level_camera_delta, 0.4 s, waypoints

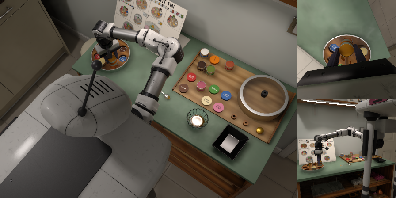R -298 1227 848, 1 100 -1, -87 1 -50, 43. Base. Camera 1312, -8 89 44, 100 9 0

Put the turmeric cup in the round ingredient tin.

R497519500500500502488 B500500500
